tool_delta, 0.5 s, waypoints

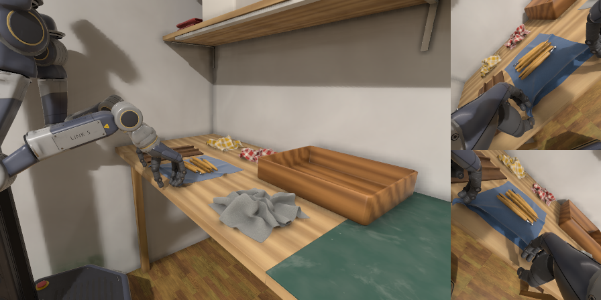R -177 292 684, -4 100 -2, 76 4 65, 20, tips 15 29 124, 21 64 126, 4 64 125, -13 65 122, -28 66 109. L -284 291 864, -3 100 -2, -87 -4 -50, 21, tips 15 -29 124, 23 -64 126, 6 -65 125, -10 -40 66, -22 -39 59. Base. Camera 1070, 0 27 96, 100 -1 0

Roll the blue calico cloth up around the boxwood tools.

R503495485497500501559t500467500i500534500m500532501r500530501l499531497 L497509487502500500539t500520500i500480500m500480500r500500500l500500500
